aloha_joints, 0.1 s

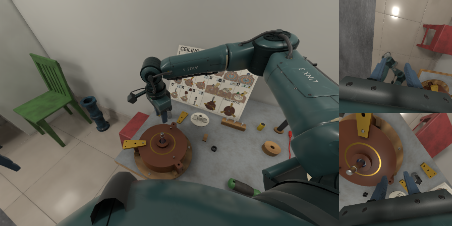R joints 97 28 -104 99 -88 83 -34, 458 -108 117, 2 -10 -100, 97 25 0, 41. L joints 132 80 -127 129 -82 89 -89, 331 328 182, 1 0 -100, 70 -71 1, 46. Torso joints 396. Base. Head -18 46. Camera 106 -25 505, 66 -22 -72, -32 -95 0
[2.309, 1.402, -2.215, 2.250, -1.429, 1.561, -1.552, 0.42, 1.698, 0.485, -1.817, 1.722, -1.543, 1.452, -0.601, 0.37, 0.396, 0.000, 0.000, 0.000, -0.321, 0.798]

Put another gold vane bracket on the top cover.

[2.309, 1.401, -2.215, 2.250, -1.429, 1.561, -1.552, 0.42, 1.680, 0.600, -1.815, 1.695, -1.555, 1.420, -0.904, 0.37, 0.396, 0.000, 0.000, 0.000, -0.321, 0.797]
